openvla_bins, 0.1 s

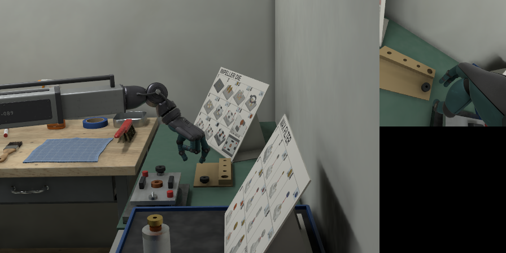R 12 98 1718, 4 96 28, 93 6 -36, 42, tips 15 20 122, 23 76 123, 6 76 123, -9 32 78, -19 32 70. Base. Camera 1573, -4 -96 -28

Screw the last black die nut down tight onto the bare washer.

135 135 133 127 105 122 115 128 128 128 128 128 128 128 128 128 128 128 128 128 128 128 128 128 128
